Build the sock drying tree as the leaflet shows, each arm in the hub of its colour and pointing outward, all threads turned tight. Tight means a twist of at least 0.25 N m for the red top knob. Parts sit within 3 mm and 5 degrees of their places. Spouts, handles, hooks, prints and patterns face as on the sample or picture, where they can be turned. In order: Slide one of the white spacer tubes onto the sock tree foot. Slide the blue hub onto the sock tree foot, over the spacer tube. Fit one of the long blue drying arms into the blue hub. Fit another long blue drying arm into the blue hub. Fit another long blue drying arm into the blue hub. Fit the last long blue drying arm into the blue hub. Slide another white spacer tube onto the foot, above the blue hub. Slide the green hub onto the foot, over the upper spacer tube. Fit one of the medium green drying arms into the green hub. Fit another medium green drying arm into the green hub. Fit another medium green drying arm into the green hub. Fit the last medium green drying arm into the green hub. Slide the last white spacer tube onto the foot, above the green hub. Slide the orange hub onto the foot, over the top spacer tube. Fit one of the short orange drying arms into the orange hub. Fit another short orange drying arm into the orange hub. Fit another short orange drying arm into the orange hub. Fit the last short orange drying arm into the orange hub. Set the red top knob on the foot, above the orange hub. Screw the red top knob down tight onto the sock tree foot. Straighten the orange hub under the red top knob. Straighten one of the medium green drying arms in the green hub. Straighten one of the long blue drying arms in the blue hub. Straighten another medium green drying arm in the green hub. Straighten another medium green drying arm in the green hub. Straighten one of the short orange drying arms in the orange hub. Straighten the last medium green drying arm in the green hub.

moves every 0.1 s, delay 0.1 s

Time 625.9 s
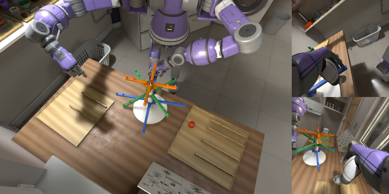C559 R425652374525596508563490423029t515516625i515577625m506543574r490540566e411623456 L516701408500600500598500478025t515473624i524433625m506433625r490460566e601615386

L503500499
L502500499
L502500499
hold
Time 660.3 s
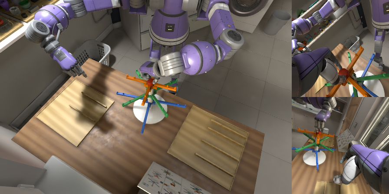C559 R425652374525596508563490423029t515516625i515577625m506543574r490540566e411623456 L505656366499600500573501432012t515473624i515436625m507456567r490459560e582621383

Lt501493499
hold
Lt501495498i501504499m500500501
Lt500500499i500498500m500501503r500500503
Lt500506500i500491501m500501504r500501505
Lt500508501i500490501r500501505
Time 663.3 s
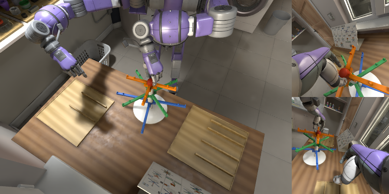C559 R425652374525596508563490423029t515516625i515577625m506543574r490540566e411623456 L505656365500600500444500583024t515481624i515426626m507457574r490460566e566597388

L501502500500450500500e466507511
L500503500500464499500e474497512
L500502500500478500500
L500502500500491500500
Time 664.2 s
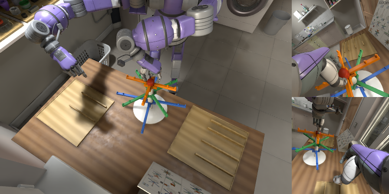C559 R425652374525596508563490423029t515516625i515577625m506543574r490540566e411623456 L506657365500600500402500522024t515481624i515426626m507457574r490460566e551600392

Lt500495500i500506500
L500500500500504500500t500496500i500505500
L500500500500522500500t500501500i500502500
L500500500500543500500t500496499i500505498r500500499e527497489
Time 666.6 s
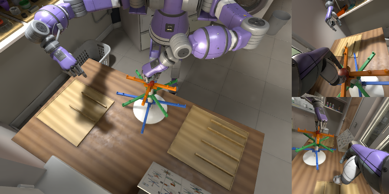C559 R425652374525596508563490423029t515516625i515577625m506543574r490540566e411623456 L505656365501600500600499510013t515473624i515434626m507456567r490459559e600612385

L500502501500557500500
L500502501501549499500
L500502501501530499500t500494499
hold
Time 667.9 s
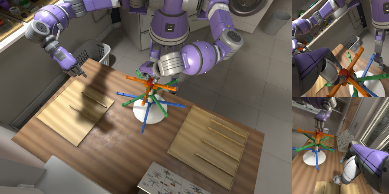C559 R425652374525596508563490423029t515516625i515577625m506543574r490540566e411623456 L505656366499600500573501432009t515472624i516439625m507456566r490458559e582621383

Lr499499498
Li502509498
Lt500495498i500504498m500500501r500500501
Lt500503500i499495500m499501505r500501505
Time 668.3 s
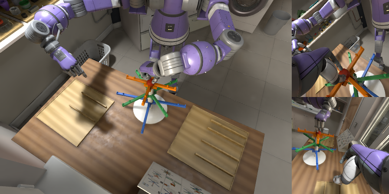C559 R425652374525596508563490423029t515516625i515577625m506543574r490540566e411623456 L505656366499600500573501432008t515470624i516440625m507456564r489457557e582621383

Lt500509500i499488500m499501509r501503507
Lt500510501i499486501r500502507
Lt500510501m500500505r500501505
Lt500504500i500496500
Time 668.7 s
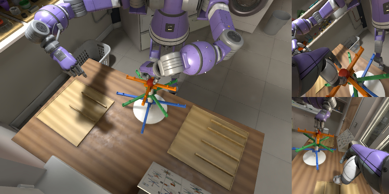C559 R425652374525596508563490423029t515516625i515577625m506543574r490540566e411623456 L505656366499600500573501432021t515479624i515428625m506457572r490460564e582622383

hold
L500500500500499500500t500499500i500501500m500500501
L500499500500494499500
L501499500500486499500
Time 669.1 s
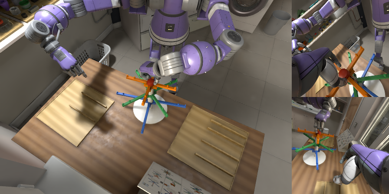C559 R425652374525596508563490423029t515516625i515577625m506543574r490540566e411623456 L505656366499600500574501433025t515481624i515426625m506457574r490460566e582622383

L501499499499470499500
L501500499500456499500e539494502
L501499500500450500500
L501499500500448501500
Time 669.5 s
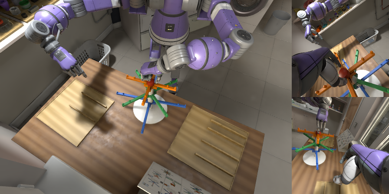C559 R425652374525596508563490423029t515516625i515577625m506543574r490540566e411623456 L505656365501600500596499474024t515480624i515426625m506457574r490460566e592621384

L500500501500450501500
L499500501500451501500
L499499500500450501500
L500499500501448501500e487480500
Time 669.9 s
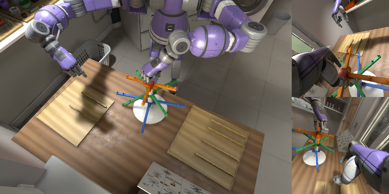C559 R425652374525596508563490423029t515516625i515577625m506543574r490540566e411623456 L505656366501600500590500543024t515480624i515426625m506457574r490460566e601613386

L500499500500447500500
L500500500500445500500
L499501499500445500500e457488498
L499500499500445500500
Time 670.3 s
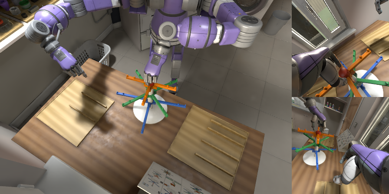C559 R425652374525596508563490423029t515516625i515577625m506543574r490540566e411623456 L505656366500600500537500593024t515480624i515426625m506457574r490460566e593607385

L500500500500445499500e450493503
L500500501500445499500e449480510
L500500500500445499500e449468517
L500499500500445499500
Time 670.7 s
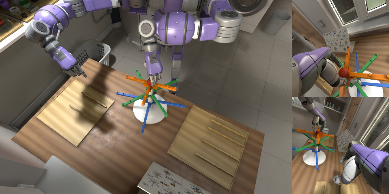C559 R425652374525597508563490423029t515516625i515577625m506543574r490540566e411623456 L505656365500600500454500589024t515480624i515426625m506457574r490460566e568598387

L500499500500446500500
L501501500501447500500e463511510
L501502500500457500500e471502511
L500502500500469500500e479500509
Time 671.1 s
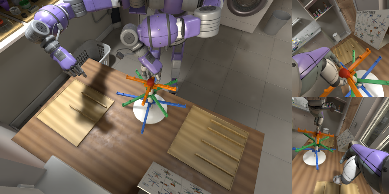C559 R425652374525597508563490423029t515516625i515577625m506543574r490540566e411623456 L506656365500600501409499542024t515480624i515426625m506457574r490460566e556600390

L500503501500484500500
L500502500500494500500
hold
hold
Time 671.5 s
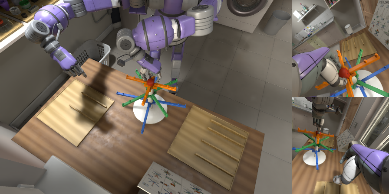C559 R425652374525596508563490423029t515516625i515577625m506543574r490540566e411623456 L505657366500600500402500522024t515480624i515426625m506457574r490460566e551600392

Li500501500
Lt500495500i500505500
hold
Lt500495500i500505500
Lt500495500i500505500
Li500505500
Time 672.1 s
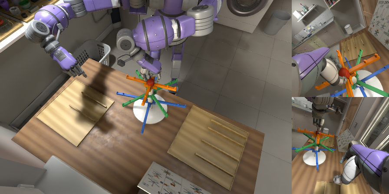C559 R425652374525596508563490423029t515516625i515577625m506543574r490540566e411623456 L505657366500600500402500522017t515476624i515430626m506457574r490460566e551600392

Lt500497499i500503499
Lt501493498i501507498m500500498r500500498
L500500500t501489497i502510497m500500497r500500497
L500500500500514500500i501510497m500500497
L500500500500536500500t500491498i500508498m500500497r500500497e520494492
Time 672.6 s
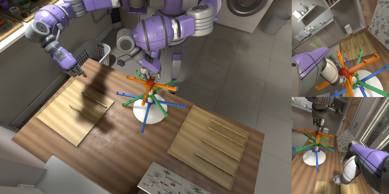C559 R425652374525596508563490423029t515516625i515577625m506543574r490540566e411623456 L505657366500600500403500523014t515474624i516434625m506457572r490460564e551600392

L500500500500552500500t500494499i500506499m500500497r500500497e533497487
L500500500500557500500m500500497
L500500500500558500500m500500497r500499498e545489490
L500500500500557500500
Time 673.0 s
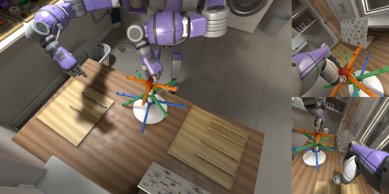C559 R425652374525596508563490423029t515516625i515577625m506543574r490540566e411623456 L505657365500600500442500581014t516474624i515433625m506457568r490459561e563598389

L500500501500558500500
L500500500500558500500t499493499i501508499m500499500
L500501500500557500500
L500501501500558500500i502508498
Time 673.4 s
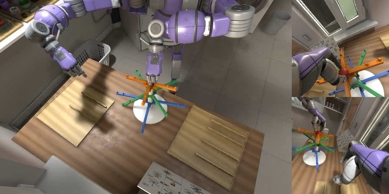C559 R425652374525596508563490423029t515516625i515577625m506543574r490540566e411623456 L505657365501600500519500598013t516473624i515433626m506456567r490459560e582597386

L500501501501555500500e543513501
L500501500501552501500
L500501500501548501500t499495499i501509498r500500499
L500501500501547500500
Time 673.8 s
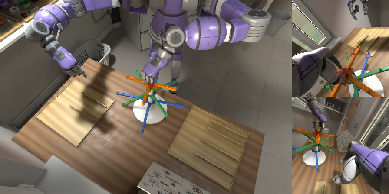C559 R425652374525596508563490423029t515516625i515577625m506543574r490540566e411623456 L505657366500600499582500558013t515472624i516433625m506456567r490458560e599602387

L500501500500547500500t500495499
L500501500500549500500e488539493
L500501500500552500500
L500502499501556499500t500494498i501508498r500500501
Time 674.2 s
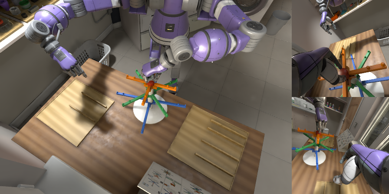C559 R425652374525596508563490423029t515516625i515577625m506543574r490540566e411623456 L505657366500600499600500494012t515472624i515435625m506456567r490459559e600613385

L500501500500557499500t501493498
L500502501500545500500
L500501501500522500500t500493499i501508498m500500499r500500499
L501501500500506499500t500492498i501509498m500500498r500499498
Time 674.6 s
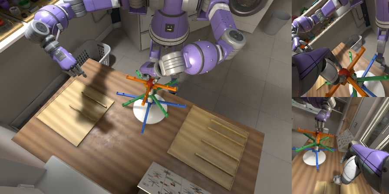C559 R425652374525596508563490423029t515516625i515577625m506543574r490540566e411623456 L505657366499600500575501433010t516471624i515436625m506456567r490459560e584621383

Lt500490498i501509498m500500498
L500502500m500500498r500499498
Lt500494498i501506498m500500499r500500499
Lt500501500i500498500m500501503r500501503
Lt500508500i500491500m500501508r500503507
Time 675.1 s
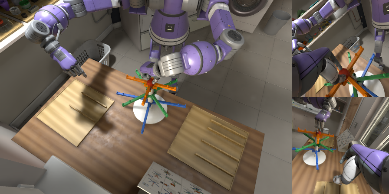C559 R425652374525596508563490423029t515516625i515577625m506543574r490540566e411623456 L505656366499600501573501432008t515470624i515437625m507456565r490458557e582621383

Lt500510501i500489501m500500506r500502508
Lt500510501i500489501m500500503
Li500495500m500500502
Lt500502500i500499500m500500503
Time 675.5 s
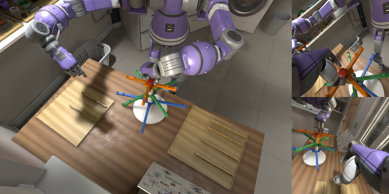C559 R425652374525596508563490423029t515516625i515577625m506543574r490540566e411623456 L505657366499600501573501432025t515481625i515425626m507457571r490460566e582621383

hold
L500499500500496500500t500499500
L500497500500489500500
L501497499500476500500e524495500
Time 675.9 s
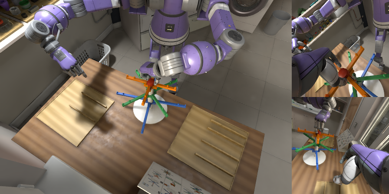C559 R425652374525596508563490423029t515516625i515577625m506543574r490540566e411623456 L505657366500600500576501435024t515481625i515426626m507457574r490460566e583621383

L501498499500460500500
L501499500500450500500
L500500501500448500500
L500499501500450501500e525475506
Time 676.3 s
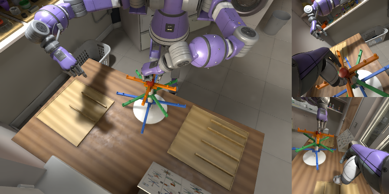C559 R425652374525596508563490423029t515516625i515577625m506543574r490540566e411623456 L505656365500600500599500485024t515480625i515426626m507457574r490460566e595618384

L499500500500450501500
L500500500501450501500e502486502
L500501501501448501500
L500500500500446500500
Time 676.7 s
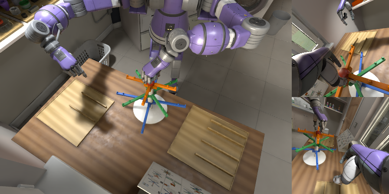C559 R425652374525596508563490423029t515516625i515577625m506543574r490540566e411623456 L505656366500600500585500553024t515480625i515426626m507457574r490460566e601610386

L499499499500446500500
L499499499500446500500
L499500499500445500500e452487500
L500500499500445499500e450487503
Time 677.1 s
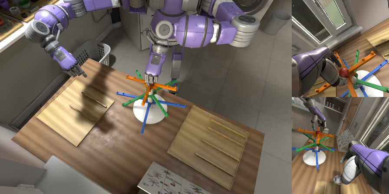C559 R425652374525596508563490423029t515516625i515577625m506543574r490540566e411623456 L505656365499600500525500597024t515480625i515426626m507457574r490460566e590606385

L500500500500445499500e449486507
L500499501500446499500e449475514
L500500500500445499500e451480516
L500499499500446499500
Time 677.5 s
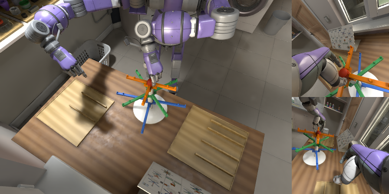C559 R425652374525596508563490423029t515516625i515577625m506543574r490540566e411623456 L505656365499600500451500587024t515480625i515426626m507457574r490460566e570599387

L500500500500446499500
L500501500500451500500e466508511
L500503501500466500500e477500510
L500503500500480500500
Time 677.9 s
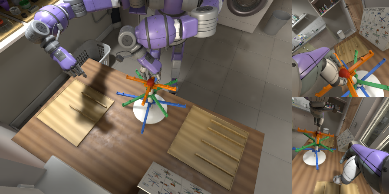C559 R425652374525596508563490423029t515516625i515577625m506543574r490540566e411623456 L505656365500600500406500534024t515480625i515426626m507457574r490460566e554600391

L501502500500491500500e494499503
hold
L500500500
hold
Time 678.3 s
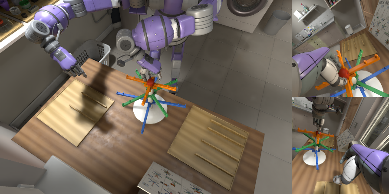C559 R425652374525596508563490423029t515516625i515577625m506543574r490540566e411623456 L505657365500600500402500522024t515480625i515426626m507457574r490460566e550600393

hold
Lt500498500i500502500
L500501501t500494500i500505500
Li500505500
L500501500500504500500t500495500i500506500
L500500499500523500500t500498500i500503500e514498494
